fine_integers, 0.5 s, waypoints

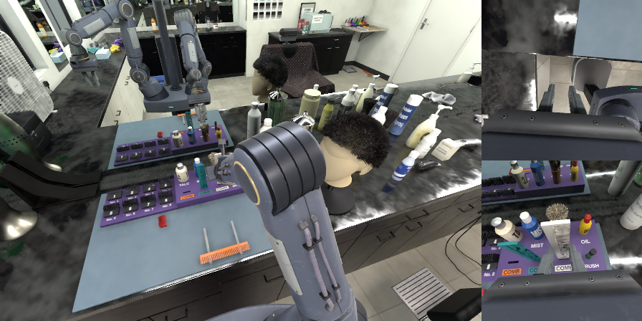R 597 -106 128, 71 1 -71, 0 -100 -1, 27. L 263 419 242, 0 0 -100, 0 -100 0, 25. Base. Camera 52 -23 682, 71 -22 -67, -29 -96 0
59664,-10640,12822,-28952,-1,-12000,2714,26254,41874,24225,31398,-58,4,2495,0,0,0

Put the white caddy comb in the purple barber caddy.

59617,-10713,12352,-28933,-131,-11974,2314,26266,41896,24214,31397,-58,3,2495,12,4,0
